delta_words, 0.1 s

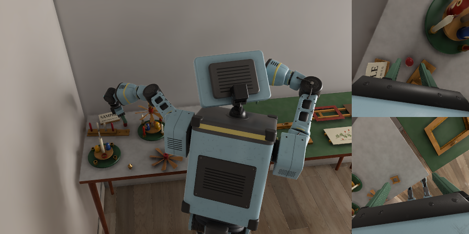R 348 1146 1465, 0 100 0, 95 0 -31, 110. L -367 1399 1621, 23 97 10, 38 0 -93, 48. Base. Camera 1462, -2 65 76, 100 3 0

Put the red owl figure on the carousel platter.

R right 0 L down 16 tipaway 0 B500500500
